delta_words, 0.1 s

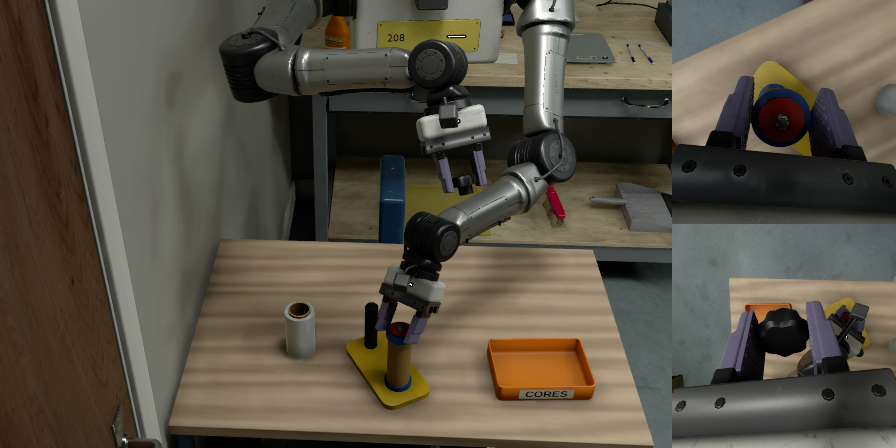R 184 669 1038, 22 82 -52, -98 17 -14, 38. L 102 997 1071, -33 82 -47, -81 0 59, 48. Base. Camera 2004, 0 58 81, 100 1 0

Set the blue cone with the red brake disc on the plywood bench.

R right 0 close 6 L up 10 tipaway 0 close 2 B500500500
